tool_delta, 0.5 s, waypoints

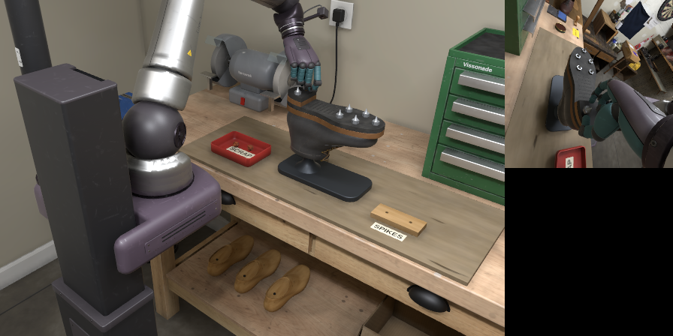R 142 488 1206, 0 100 0, 40 0 -92, 17, tips 17 24 107, 18 67 108, 7 44 67, -10 41 58, -22 40 52. Base. Camera 727, 1 51 86, 100 -1 0

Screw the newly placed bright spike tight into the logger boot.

R503502500499500353498t500502499i500500500m500500508r500500505l500498506 B500500500
